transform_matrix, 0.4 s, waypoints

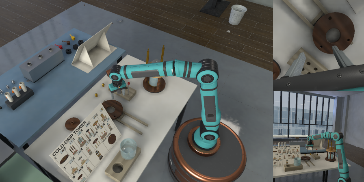R 702 291 151, 0 -1 -100, 49 87 -1, 73. Base. Camera 39 1045 1340, 37 -55 -75, -82 -58 2
matrix: -0.869 0.494 0.001 0.702 0.494 0.869 -0.007 0.291 -0.004 -0.005 -1.000 0.151; gripper: 0.073
base: 0.000 0.000 0.000

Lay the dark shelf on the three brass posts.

matrix: -0.874 0.487 0.002 0.701 0.487 0.874 -0.003 0.296 -0.003 -0.001 -1.000 0.027
